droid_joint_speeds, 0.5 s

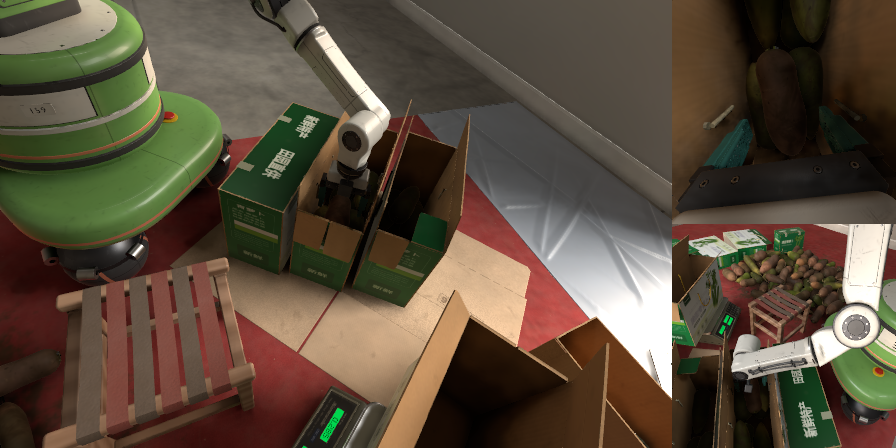R joints 84 -38 -58 77 -36 -61 69, 597 112 207, 0 0 -100, 99 14 0, 94. Torso joints 122. Camera 677 -476 823, -9 64 -76, 93 32 17

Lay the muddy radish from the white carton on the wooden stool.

[0.02, 0.03, -0.02, -0.08, 0.00, 0.04, 0.03, 0.00, 0.000]
